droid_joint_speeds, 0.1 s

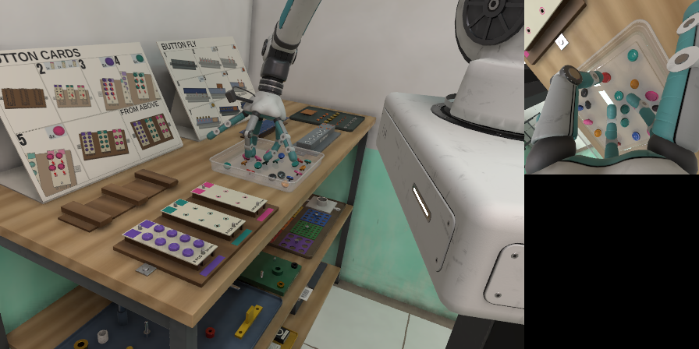R joints 63 58 79 17 58 35, 375 -475 50, 12 32 -94, -31 -89 -34, 52, tips 0 -34 147, 113 -37 129, 20 27 147, -20 28 146, -112 -37 129. Torso joints 780. Base. Camera 264 410 393, 9 -91 -41, -99 -13 8

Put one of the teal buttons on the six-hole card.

[-0.01, -0.02, 0.08, 0.01, -0.05, -0.01, 0.67, 0.000, 0.000, 0.000, 0.000, 0.000, 0.000, 0.000, 0.000, 0.000, 0.000, 0.000, 0.000, 0.000, 0.000, 0.000, 0.000, 0.000, 0.000, 0.00]
